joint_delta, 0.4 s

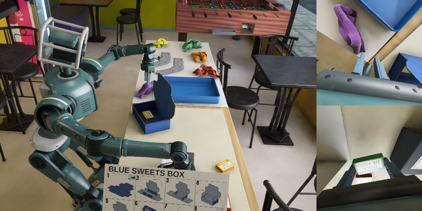R joints 98 37 -103 41 -75 75 -17, 661 -377 76, 25 9 -96, -34 94 0, 76. L joints 86 82 -66 112 100 -110 63, 355 398 137, -5 -3 -100, 51 -86 0, 26. Torso joints 268. Base. Camera 626 -1171 964, -10 84 -54, 99 14 3

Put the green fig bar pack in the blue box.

R590542475725454520785497 B500500500
